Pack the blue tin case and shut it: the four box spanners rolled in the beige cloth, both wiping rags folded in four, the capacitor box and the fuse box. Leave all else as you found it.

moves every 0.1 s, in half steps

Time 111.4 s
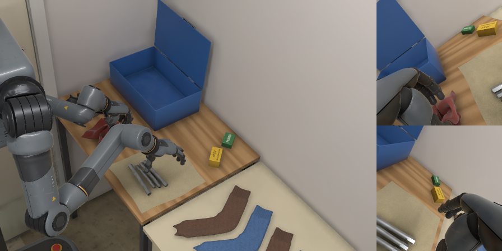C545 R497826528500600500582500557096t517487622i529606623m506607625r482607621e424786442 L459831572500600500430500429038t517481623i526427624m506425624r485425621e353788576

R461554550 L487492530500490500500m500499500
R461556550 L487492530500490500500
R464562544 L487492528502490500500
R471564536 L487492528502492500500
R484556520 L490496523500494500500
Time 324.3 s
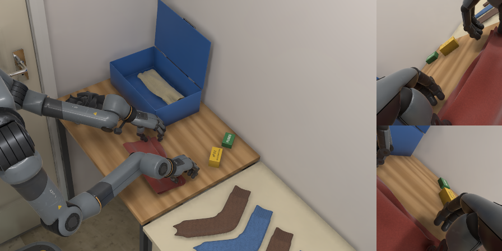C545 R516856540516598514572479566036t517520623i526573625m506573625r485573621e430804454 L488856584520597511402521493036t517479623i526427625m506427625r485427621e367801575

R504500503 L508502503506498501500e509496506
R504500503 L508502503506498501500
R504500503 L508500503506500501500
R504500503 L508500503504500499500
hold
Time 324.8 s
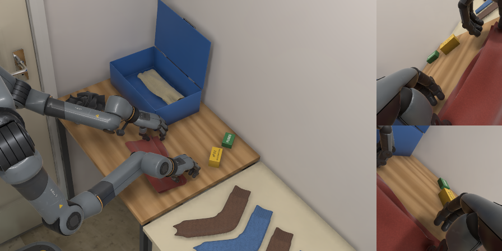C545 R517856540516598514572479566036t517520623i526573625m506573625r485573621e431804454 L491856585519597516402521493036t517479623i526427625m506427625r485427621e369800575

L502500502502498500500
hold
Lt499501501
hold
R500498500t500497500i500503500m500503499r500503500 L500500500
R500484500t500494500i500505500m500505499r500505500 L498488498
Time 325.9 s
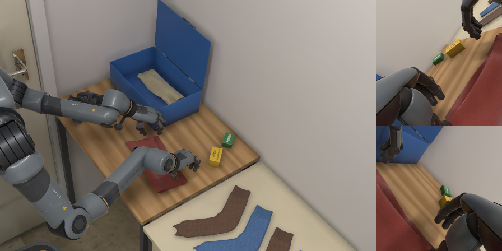C545 R516849540514598513564481574046t517515623i526578625m506578625r485578621e437801447 L487847583517597516402519489036t516480624i526427625m506427625r485427621e365801576

R492490490496466501500 L462466487494482513500
R491492492495466503500 L460466487491482515500
R493490493493466503500 L459466489491482515500
R493488493494466501500 L459468489494484513500
R491490492496466501500 L460470497494484511500
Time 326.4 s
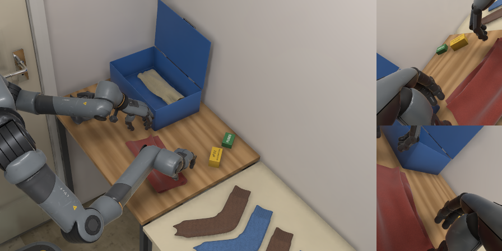C545 R513846537509599512534486593046t517515623i526578625m506578625r485578621e448792439 L475836579502599510404505471037t516480623i526427625m506427625r485427621e361803573

R491490492495468503500 L456474508492484511500
R491490494493468503500 L458480521493486507500
R493492495494466501500 L460486531495490503500
R493492495494466501500 L459490537495492503500
R491490492493466503500 L458488539495492503500e471498515
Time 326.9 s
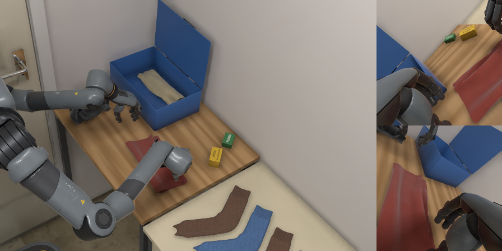C545 R511844536505600508503492600046t517515623i526578625m506578625r485578621e456785438 L463831586496600504408498460037t516480623i526427625m506427625r485427621e355804573

R491488494493466503500 L459488537495490503500
R491490492493468503500 L459488535495490503500
R491490492496468501500 L459490535495490503500
R491490494496466501500 L459488537496492501500
R491490494493466503500 L459488537496492501500
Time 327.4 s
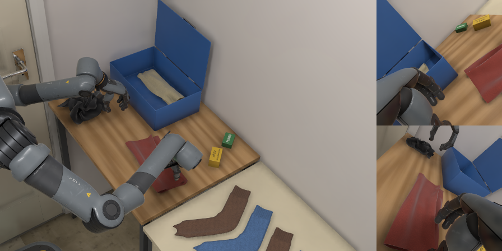C545 R508841534501600504471496596046t517515623i526578625m506578625r485578621e462780442 L452828596494600499412494452037t516480623i526427625m506427625r485427621e347804575

R491492494493468503500 L461490536495490503500
R493492495494474501500 L468492531495492503500
R496494497496482499500 L476492520496496501500
R498496498498490500500 L486496512
L495498503500498500500
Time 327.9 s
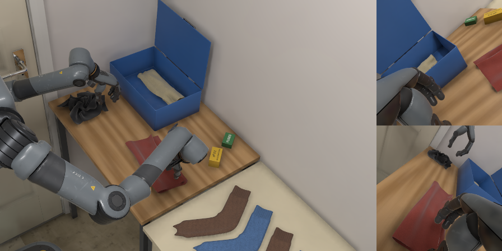C545 R506840532500600500451500587046t517515623i526578625m506578625r485578621e465777446 L444826603493600495415491448037t516480623i526427625m506427625r485427621e342804576

hold
hold
R500510502502500502500
R499518504
R499526506504502503500
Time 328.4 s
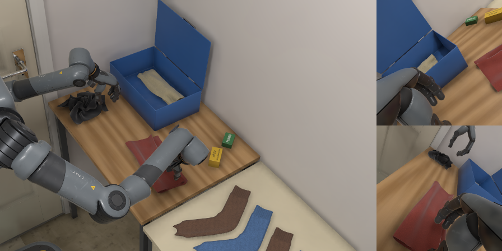C545 R506841533499600501451499587046t517515623i526578625m506578625r485578621e465778447 L444826603493600495416491447037t516480623i526427625m506427625r485427621e343804576

R499532506506502503500
R499534506
R499534506504502501500
R499534506506502501500
R499534504
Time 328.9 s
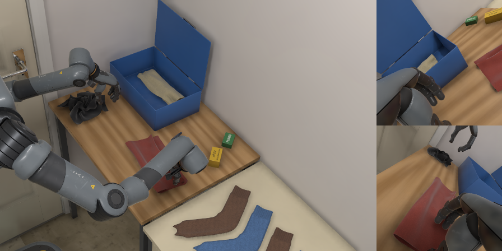C545 R506851535497600505453494588046t517515623i526578625m506578625r485578621e463781451 L444826603493600495416491447037t516480623i526427625m506427625r485427621e343804576

R500528502502500500500
R500520502
R500510500
hold
R500500500
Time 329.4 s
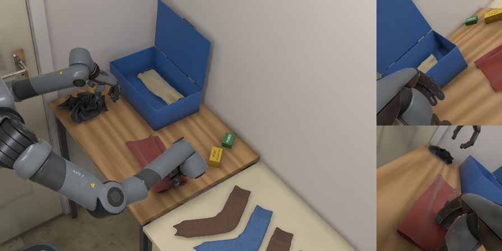C545 R506856535497600506453493588046t517515623i526578625m506578625r485578621e462782454 L444826603493600495416491447037t516480623i526427625m506427625r485427621e343804576

hold
hold
R500504500
R500508500
R500510500
R500510500
